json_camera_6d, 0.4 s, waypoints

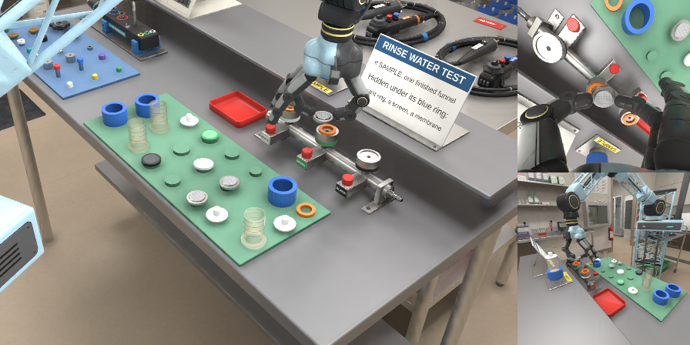R 132 -116 1235, -7 79 61, -99 -13 6, 33, tips 0 -30 158, 30 100 173, 0 27 160, -30 101 173. Camera 1626, 4 -80 -60
{"arm": {"position": [0.132, -0.116, 1.235], "rotation": [-0.126, 0.598, -0.792, -0.990, -0.132, 0.057], "gripper": 0.033, "thumb": [0.000, -0.030, 0.158], "index": [0.030, 0.100, 0.173], "middle": [0.000, 0.027, 0.160], "ring": [-0.030, 0.101, 0.173]}}

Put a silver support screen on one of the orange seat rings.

{"arm": {"position": [0.144, -0.108, 1.248], "rotation": [-0.200, 0.591, -0.781, -0.978, -0.166, 0.124], "gripper": 0.019, "thumb": [0.000, -0.025, 0.157], "index": [0.030, 0.100, 0.173], "middle": [0.000, 0.022, 0.158], "ring": [-0.030, 0.101, 0.174]}}
